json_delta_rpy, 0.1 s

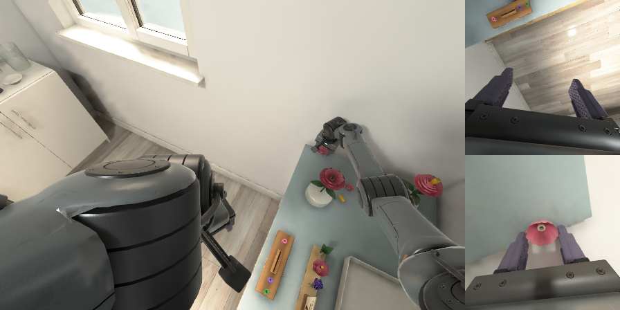R 475 -718 831, 7 -26 -96, 97 25 0, 50. L 319 -34 1252, 0 0 -100, 0 100 0, 94. Base. Camera 220 -38 1643, 47 -30 -83, -53 -85 0

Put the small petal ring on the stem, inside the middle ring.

{"right": {"position": {"x": 0.2, "y": 0.0, "z": 0.7}, "grip": 0.51}, "left": {"position": {"x": -0.2, "y": 0.1, "z": 1.1}}}
